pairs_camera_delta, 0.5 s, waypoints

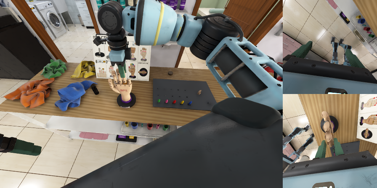R -85 -101 447, 1 63 78, 6 -78 63, 26. L -329 166 228, 0 63 78, 91 -32 26, 110. Base. Head -24 51. Camera 1314, 0 -63 -78

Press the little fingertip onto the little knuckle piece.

R: position x=+57 y=-28 z=-24 rotation rx=+0.1 ry=-4.8 rz=-5.8 | L: position x=+0 y=+0 z=+0 | base forward=+0 left=-1 turn_left=+0.0
